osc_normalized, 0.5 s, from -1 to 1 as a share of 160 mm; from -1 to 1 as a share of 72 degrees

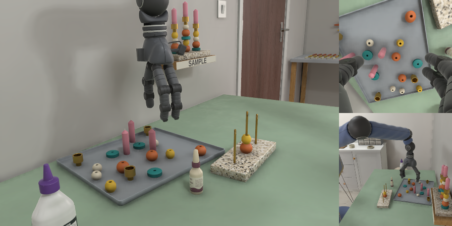R 801 -287 148, -1 0 -100, -75 67 1, 115, tips 0 -72 177, 15 65 178, -15 66 178. Base. Camera 461 391 343, 40 -87 -27, -91 -41 -4

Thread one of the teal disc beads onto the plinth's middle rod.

[0.382, 0.112, -0.166, 0.000, 0.000, 0.000, -0.05, 0.000, 0.084, 0.001, 0.000, -0.109, -0.034, 0.000, -0.108, -0.034, 0.000, 0.000, 0.000]
